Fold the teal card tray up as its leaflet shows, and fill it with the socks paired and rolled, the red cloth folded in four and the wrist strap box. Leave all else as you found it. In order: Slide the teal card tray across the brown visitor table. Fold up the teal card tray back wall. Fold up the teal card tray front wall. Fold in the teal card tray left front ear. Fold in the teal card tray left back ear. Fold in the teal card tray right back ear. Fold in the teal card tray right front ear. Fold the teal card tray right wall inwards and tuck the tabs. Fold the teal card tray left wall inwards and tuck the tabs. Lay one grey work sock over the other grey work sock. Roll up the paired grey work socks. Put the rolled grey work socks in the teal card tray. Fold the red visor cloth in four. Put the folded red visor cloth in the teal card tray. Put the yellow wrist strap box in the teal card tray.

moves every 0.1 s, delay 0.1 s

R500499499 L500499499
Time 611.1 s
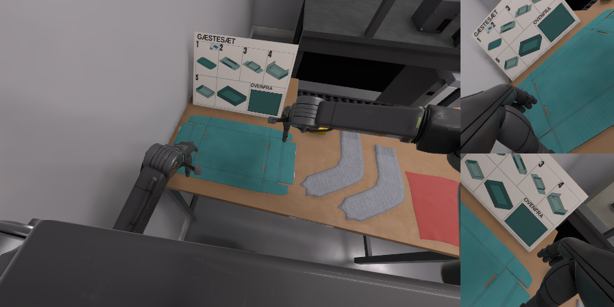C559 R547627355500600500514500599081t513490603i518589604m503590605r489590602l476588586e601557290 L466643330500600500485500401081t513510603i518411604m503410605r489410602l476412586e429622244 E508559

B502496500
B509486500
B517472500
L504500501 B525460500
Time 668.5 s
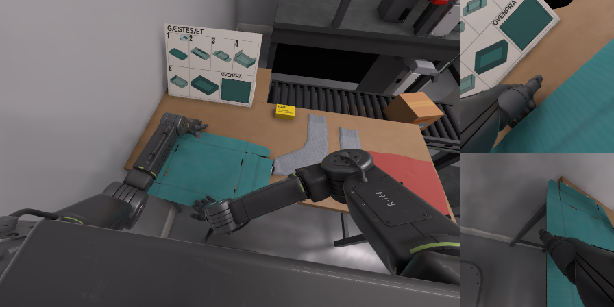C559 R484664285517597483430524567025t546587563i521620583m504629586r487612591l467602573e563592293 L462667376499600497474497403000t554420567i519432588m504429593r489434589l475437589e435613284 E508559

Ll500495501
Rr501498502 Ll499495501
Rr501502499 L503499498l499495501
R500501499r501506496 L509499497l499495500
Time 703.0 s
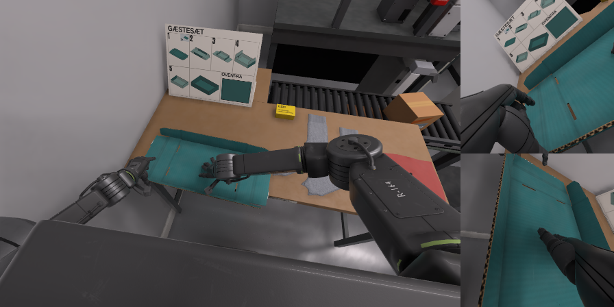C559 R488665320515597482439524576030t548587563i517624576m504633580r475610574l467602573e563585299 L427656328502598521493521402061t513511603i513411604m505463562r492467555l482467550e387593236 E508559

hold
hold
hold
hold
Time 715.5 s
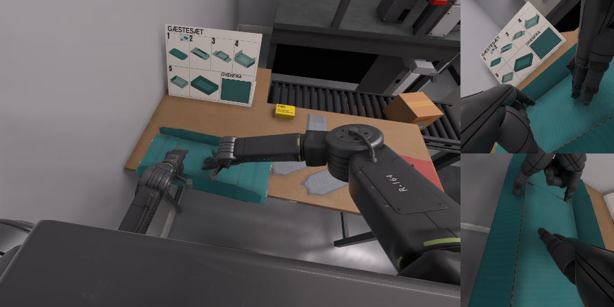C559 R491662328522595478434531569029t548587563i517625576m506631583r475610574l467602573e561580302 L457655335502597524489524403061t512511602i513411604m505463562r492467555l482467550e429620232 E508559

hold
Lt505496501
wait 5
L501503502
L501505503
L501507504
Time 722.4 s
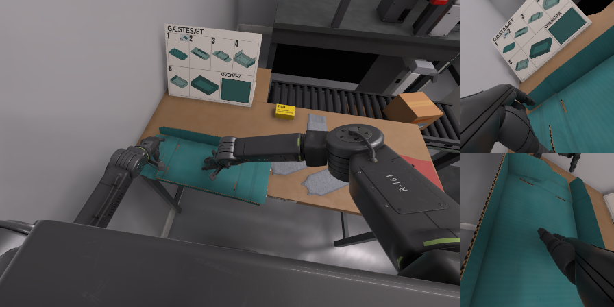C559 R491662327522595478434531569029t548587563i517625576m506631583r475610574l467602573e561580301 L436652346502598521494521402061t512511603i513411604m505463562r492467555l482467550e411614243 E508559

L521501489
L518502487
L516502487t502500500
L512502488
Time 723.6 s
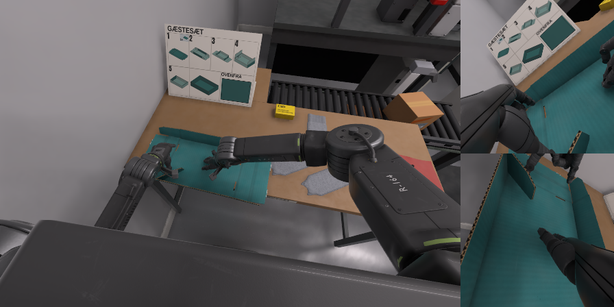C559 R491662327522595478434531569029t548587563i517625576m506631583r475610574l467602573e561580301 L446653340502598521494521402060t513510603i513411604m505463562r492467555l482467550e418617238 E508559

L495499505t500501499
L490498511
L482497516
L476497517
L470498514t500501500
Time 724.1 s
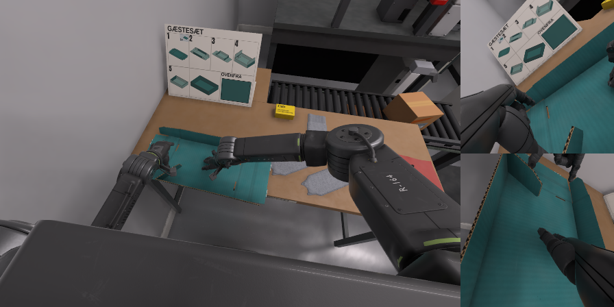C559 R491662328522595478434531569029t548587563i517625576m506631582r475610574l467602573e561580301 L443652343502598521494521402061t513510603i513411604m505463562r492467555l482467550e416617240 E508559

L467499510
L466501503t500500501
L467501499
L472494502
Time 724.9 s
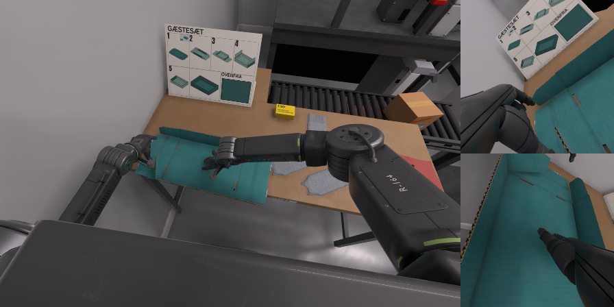C559 R491662328522595478434531569029t548587563i517625576m506631583r475610574l467602573e561580301 L427649348502598521494521402061t513511603i513411604m505463562r492467555l482467550e405611244 E508559

L507489548
L510493553
L513495556
L514496557500501501500
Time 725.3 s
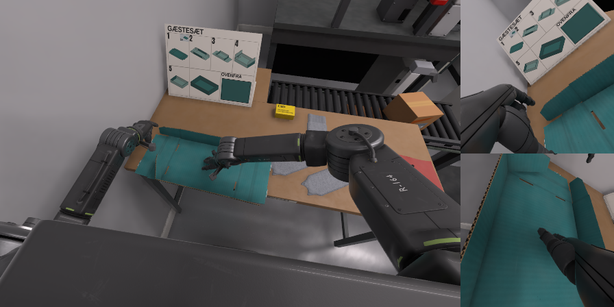C559 R491662327522595478434531569029t548587563i517625576m506631583r475610574l467602573e561580301 L428645361502598521494521402061t513511603i513411604m505463562r492467555l482467550e406611257 E508559

L514496557
L514496556
L514498554
L512505547
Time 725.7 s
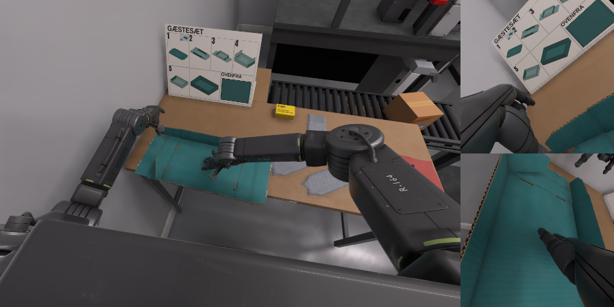C559 R491662327522595478434531569029t548587563i517625576m506631583r475610574l467602573e561580301 L431645376501598520494520402061t513511603i513411604m505463562r492467555l482467550e413610274 E508559

L510514538
L507522526
L505527517
L503529511
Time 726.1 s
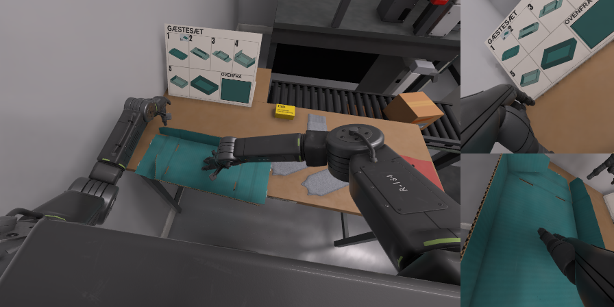C559 R491662327522595478434531569029t548587563i517625576m506631583r475610574l467602573e561580301 L435647391501598520493520402061t513511603i513411604m505463562r492467555l482467550e420607286 E508559

L502528508
L502521505
hold
hold
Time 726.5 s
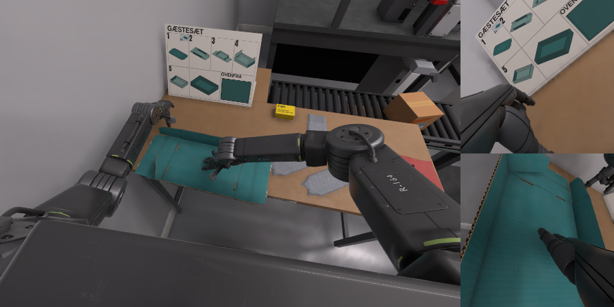C559 R491662327522595478434531569029t548587563i517625576m506631583r475610574l467602573e561580301 L435655394501598520493521402061t513511603i513411604m505463562r492467555l482467550e424606289 E508559

hold
hold
hold
L498499493
L497497487
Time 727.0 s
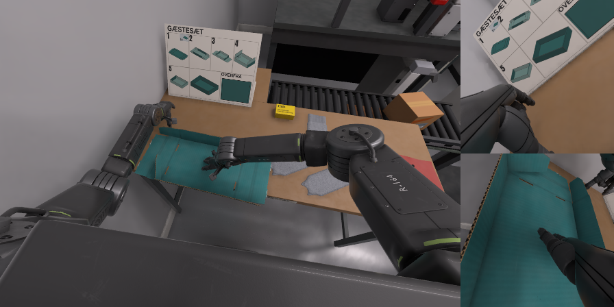C559 R491662327522595478434531569029t548587563i517625576m506631583r475610574l467602573e561580301 L436657394501598521493521402061t513511603i513411604m505463562r492467555l482467550e425607290 E508559

L494495480
L494493477
L495493475500501499500
L498493474
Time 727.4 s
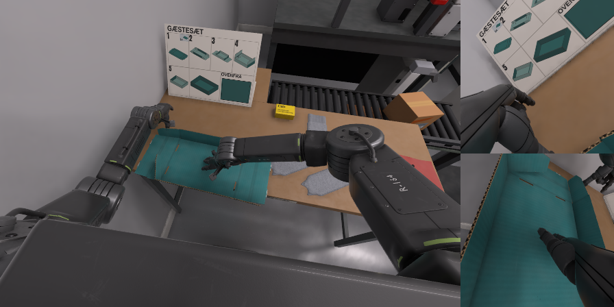C559 R491662327522595478434531569029t548587563i517625576m506631583r475610574l467602573e561580301 L435656391501598521493521402061t513511603i513411604m505463562r492467555l482467550e421609285 E508559

L502493473
L506494473t499501500
L510495474
L514495476
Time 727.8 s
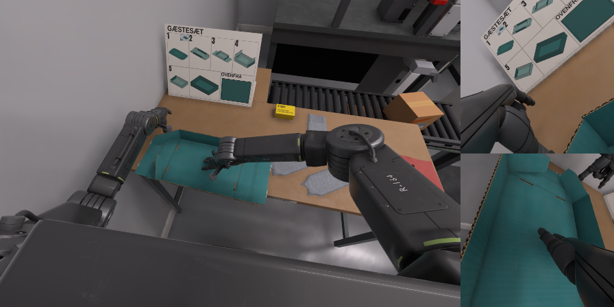C559 R491662327522595478434531569029t548587563i517625576m506631583r475610574l467602573e561580301 L435653382502598521493521403060t513510603i513411604m505463562r492467555l482467550e418611277 E508559

L518496478
L521497481
L523498485t501502500
L525499489
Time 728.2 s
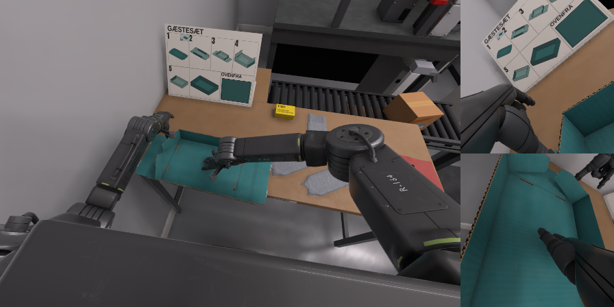C559 R491662327522595478434531569029t548587563i517625576m506631583r475610574l467602573e561580301 L439652375502598521493521403060t512510603i513411604m505463562r492467555l482467550e418614271 E508559

L525500492
L526501495
L525501499t501501500
L524502502t502501500
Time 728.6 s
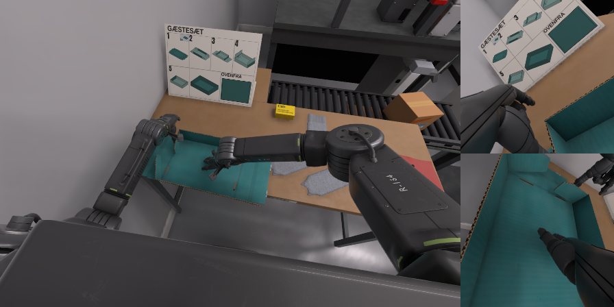C559 R491662327522595478434531569029t548587563i517625576m506631583r475610574l467602573e561580301 L446652372502598521493521402061t512511603i513411604m505463562r492467555l482467550e422616269 E508559

L521502505
L519503506
L513502505
Lt501499500
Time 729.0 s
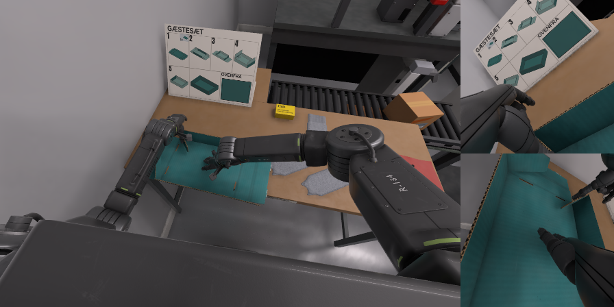C559 R491662327522595478434531569029t548587563i517625576m506631583r475610574l467602573e561580301 L453653373502598521493521402062t513512603i513411604m505463562r492467555l482467550e426617271 E508559

hold
hold
hold
Lt502500500
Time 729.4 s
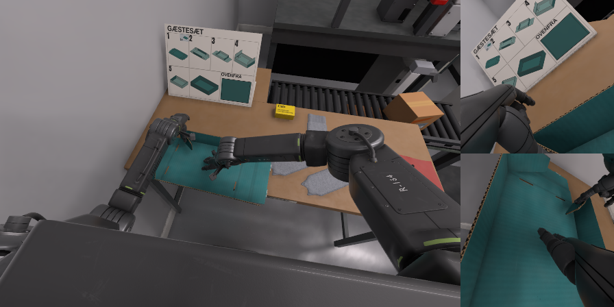C559 R491662327522595478434531569029t548587563i517625576m506631583r475610574l467602573e561580301 L455653374502598521493521402061t513511603i513411604m505463562r492467555l482467550e428617271 E508559

Lt501500500
Lt501499500
L499500500
hold
Lt502499500
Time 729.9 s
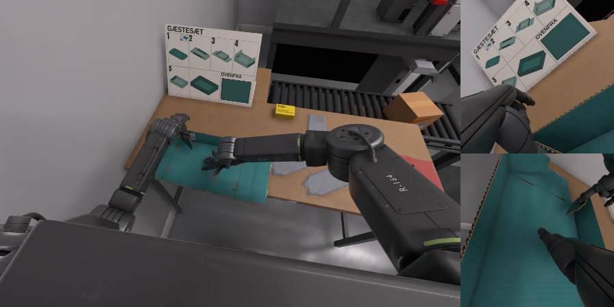C559 R491662327522595478434531569029t548587563i517625576m506631583r475610574l467602573e561580301 L455653374502598521493521402060t513510603i513411604m505463562r492467555l482467550e428617271 E508559

Lt502499500
Lt502497500
hold
Lt500497501
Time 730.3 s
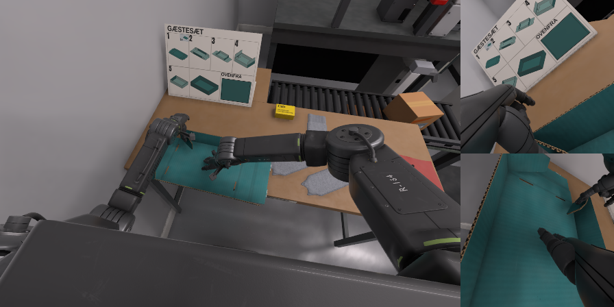C559 R491662327522595478434531569029t548587563i517625576m506631583r475610574l467602573e561580301 L455653374502598521493521402058t515508603i513411604m505463562r492467555l482467550e428617271 E508559

hold
Lt499498500
hold
Lt499499500
L496500499
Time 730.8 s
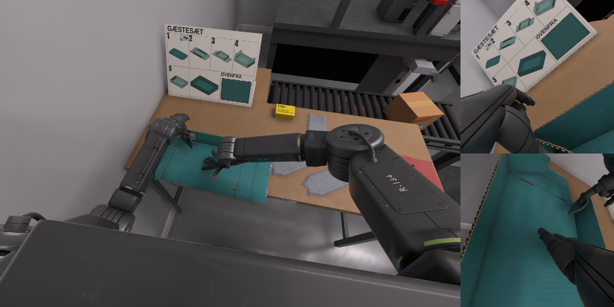C559 R491662327522595478434531569029t548587563i517625576m506631583r475610574l467602573e561580301 L455653374502598521493521402056t514506603i513411604m505463562r492467555l482467550e428617271 E508559

L488498495
L479497494
L472497494
L467497498t499502500
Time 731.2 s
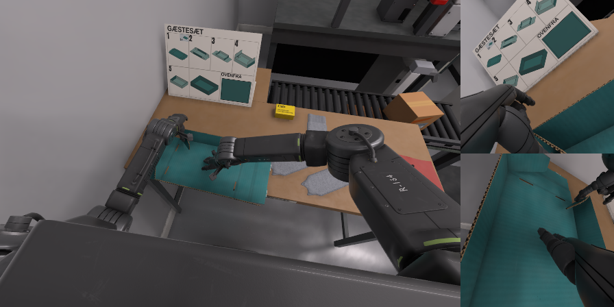C559 R491662327521595478434531568029t548587563i517625576m507631583r475610574l467602573e561580301 L452653373502598521493521402056t513506603i513411604m505463562r492467555l482467550e426617270 E508559

L465499503t499504500
L466500510
L469502515
L476497515
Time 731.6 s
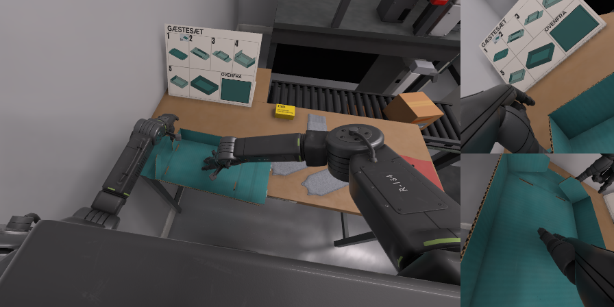C559 R491662327522595478434531569029t548587563i517625576m506631583r475610574l467602573e561580301 L443652373502598521493521402060t512510603i513411604m505463562r492467555l482467550e419615270 E508559

L485487511
L494477502
L500471494498501501500
L505474482496503501500
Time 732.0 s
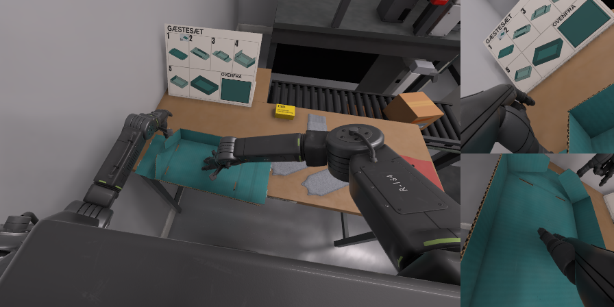C559 R491662327522595478434531569029t548587563i517625576m506631583r475610574l467602573e561580301 L437650377502598521493521402061t512510603i513411604m505463562r492467555l482467550e416612273 E508559

L510483469493505502500
L514493457491507502500
L517499450490509502500
L519502446489510502500
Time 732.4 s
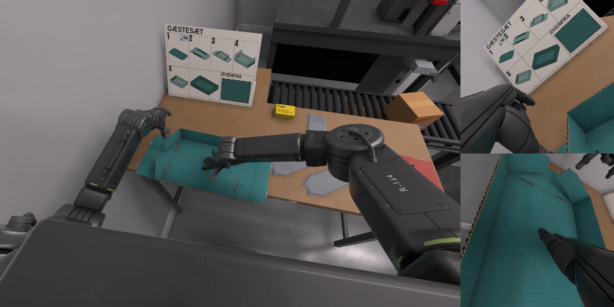C559 R491662327522595478434531569029t548587563i517625576m506631583r475610574l467602573e561580301 L439643370501599516489516402060t512510603i513411604m505463562r492467555l482467550e412611269 E508559

L519503445489510502500
L519503445488510503500
L519503445488510503500
L519503445488510503500
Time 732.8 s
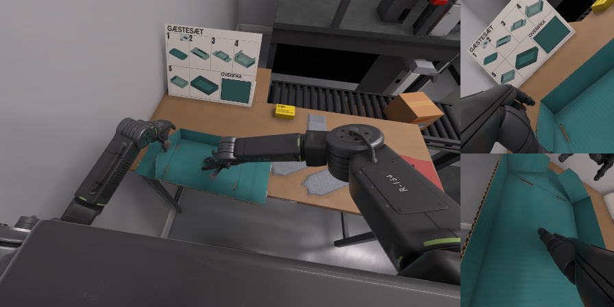C559 R491662327522595478434531569029t548587563i517625576m506631583r475610574l467602573e561580301 L444644353500600505479505402060t512510603i513411604m505463562r492467555l482467550e408611261 E508559

L519503445488510502500e485493481
L519504445488510502500e478486487
L519504445488510502500e472479493
L516503454490508502500e473478499
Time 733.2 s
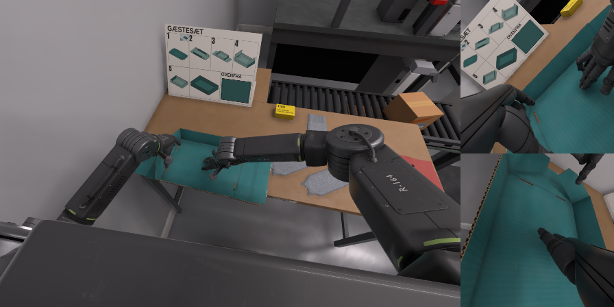C559 R491662327522595478434531569029t548587563i517625576m506631582r475610574l467602573e561580301 L450644337497600494469493405060t512510603i513411604m505463562r492467555l482467550e404609255 E508559

L511502469e481484501
L506502483
hold
hold
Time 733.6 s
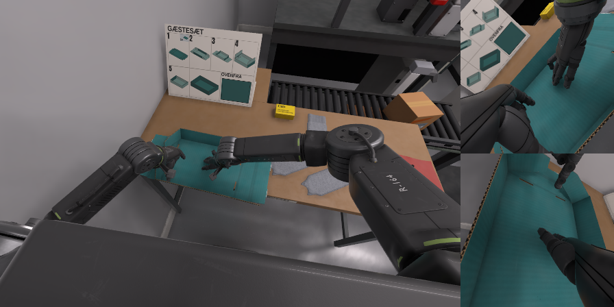C559 R491662327522595478434531569029t548587563i517625576m506631583r475610574l467602573e561580301 L454645325494599487463485408060t512510603i513411604m505463562r492467555l482467550e397604255 E508559

L500500499
hold
Lt505498501i500498499m500500501
Lt527482502i502489495m499501513r500501504l500500501
Lt547456492i505481490m498476538r499493529l500500514
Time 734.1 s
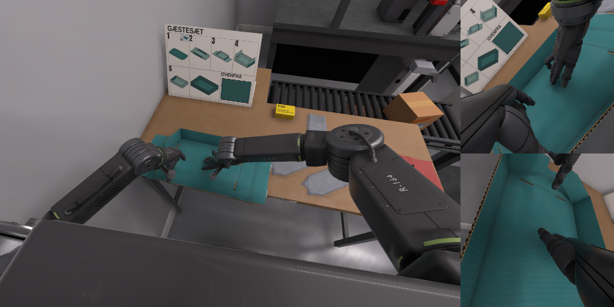C559 R491662327522595478434531569029t548587563i517625576m506631583r475610574l467602573e561580301 L454645325494599486463485408060t512510603i513411604m505463562r492467555l482467550e397604255 E508559

Lt546433475i508471480m498432537r495458545l494481534
Lt517424461i508478483m499414513r494420528l486445531
Lt489440465m500433490r495418499l484432508
Lt481465479m501469484l487449490
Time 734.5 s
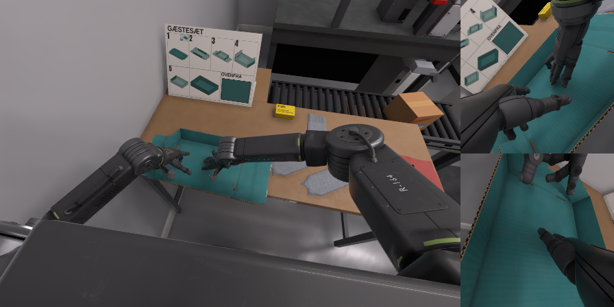C559 R491662327522595478434531569029t548587563i517625576m506631583r475610574l467602573e561580301 L454645325494599486463485408039t567448584i520386589m503406605r488431601l478451584e397604255 E508559

Lt488487491i501496496m500490492l496477486
Lt495495497m500495495r500495495l500493493
R502504497 L500501499t497499500i500499499m500496496l501497497
R502500497 L501504499i500499499m500497497
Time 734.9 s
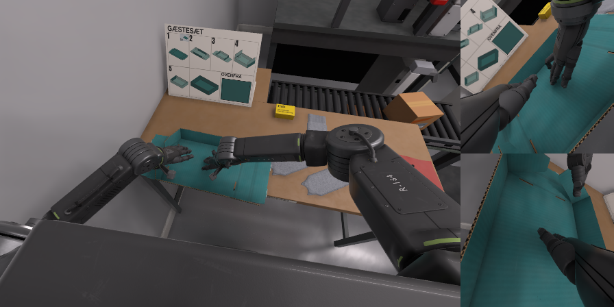C559 R491662327522595478434531569029t548587563i517625576m506631583r475610574l467602573e561580301 L454645325494599486463485408023t549414563i522382584m503374589r485379583l466399573e397604255 E508559

R503495497 L503508498500499500500t498499500i500499499l500499499
R504489498 L504511497501498500500i500498497
R506483498 L505514496i500499499
R507478497 L506515494502498499500
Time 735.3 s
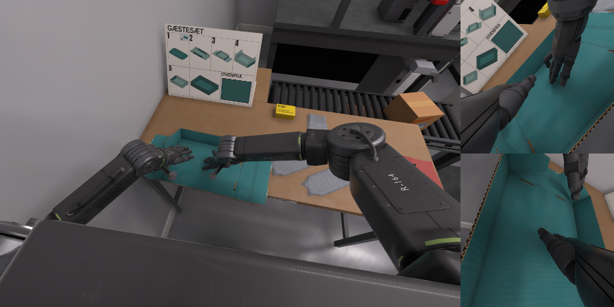C559 R492661327523594476435533568028t548587563i517625576m507630584r475610574l467602573e562579301 L455647324495599486464485408024t547413563i522380583m503371586r485378582l466397572e398604253 E508559

R511475498499501499500 L507516494502497499500i500500499
R515474499501502501500 L507516494502497499500i500500499
R522475502502503502500 L507517495502497500500t501500500i500499498
R529477503503504503500 L507517496
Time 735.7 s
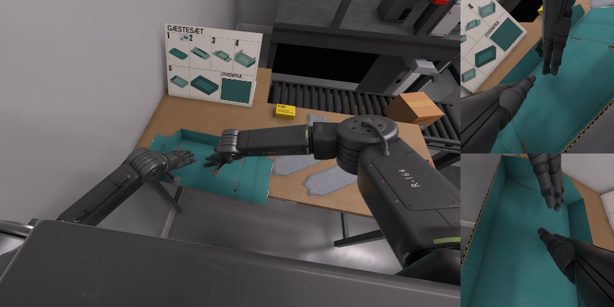C559 R494654326524594475435534568026t548587563i517625576m507625590r475610574l467602573e566575302 L456652322496599487466486407024t547413563i522381583m503371586r485378582l466397571e400606250 E508559

R535478505504505503500 L507517496501498500500i500499499
R538479505505506504500 L507517496501498500500t498499500
R539480505505506504500 L507517496
R539480505505506504500 L506517496500498500500t499500500
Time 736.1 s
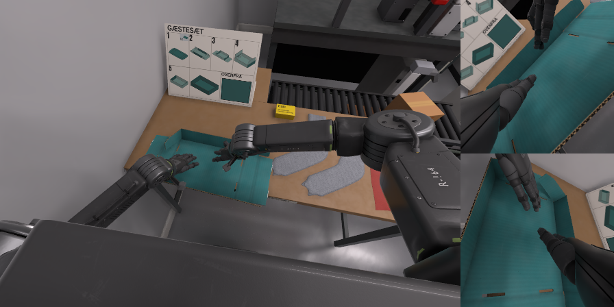C559 R503647328519596478438529572026t548587563i517625576m507625590r475610574l467602573e577570301 L458657322496599488468488406025t547413563i522380581m503371586r485378582l466397571e402609248 E508559

R539480505505506504500 L506516497500498500500
R538481506505506504500 L505515497500498500500t501500500
R539481505505506504500 L504513498
R539481505506506504500 L502512498
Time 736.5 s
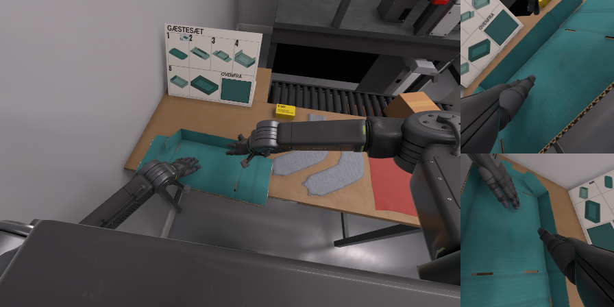C559 R513642330514597482441523577026t548587563i517625576m507625590r475610574l467602573e589566296 L460662321496599488470488405024t546413562i522380581m503371586r485378582l466397571e405611247 E508559

R539481505506506504500 L501510499
R538481505506506504500 L501509499
R535482505505506504500 L500508499
R529485504504505503500 L500507499
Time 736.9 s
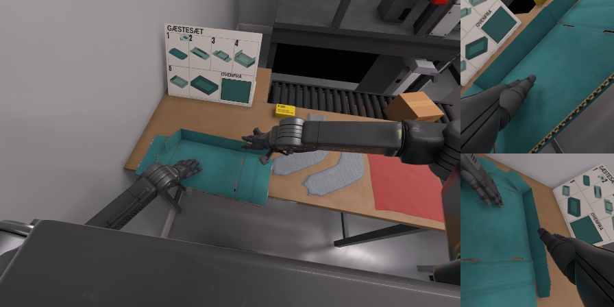C559 R526636332508599488445515583026t548587563i517625576m507625590r475610574l467602573e600563290 L460666321496599488471488405025t547413562i522380581m503371585r485378582l466397571e406612246 E508559

R521489503 L500506499
hold
hold
Lr500499499
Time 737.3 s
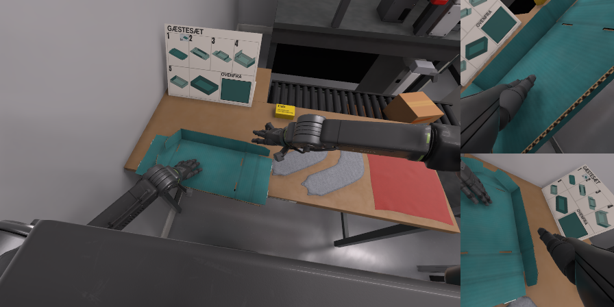C559 R533632334505599491449510585026t548587563i517625576m507625590r475610574l467602573e606561285 L460667321497599490471489405026t547413562i522380581m503369582r485378582l466397571e407612246 E508559

Lm501503504
hold
Lm501504505r500500499
Lm501505506
Lm501505507
R499500500 Lm501506507r500501500
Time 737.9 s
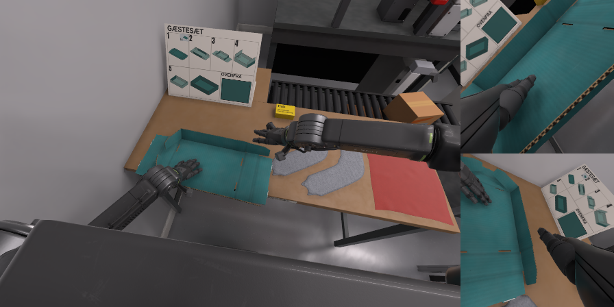C559 R534632334505599491449510585026t548587563i517625576m507625590r475610574l467602573e607561285 L460667321497599490471490405026t547413562i522380581m504368582r485378582l466397571e407612246 E508559

Lm501506507r500500499
Lm501507508
R499500500 Lm501506507
Lm501507508r499499498
Lr499499497
hold
Lr499499497
Rt509493504i498496506m500497503r500499501 Lm501507508r499499496
Rt518472517i497485516m498467516r504483510l500494506 Lm501508508
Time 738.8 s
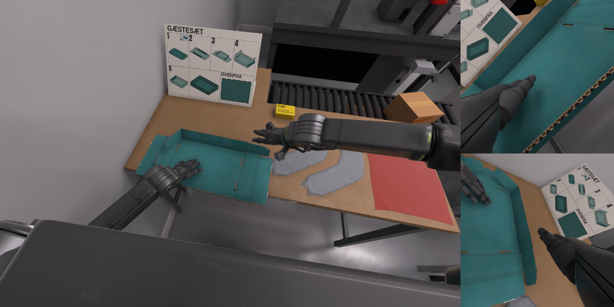C559 R533632334505599491449510585026t548587563i517625576m507625590r475610574l467602573e606561285 L460667321497600491471490405026t547413562i522380581m504369584r485379583l466397571e407612246 E508559

Rt511447533i496474523m497427505r510454512l504469516 Lr500497495
Rt482428538i496474520m499421476r514436496l511441506 Lm501508509r501500500
Rt451426526i498477513m501446459r512441473l515438475 Lm501510510r501500501
Rt453450512m502480466r507466471l509461462 Lr500502503
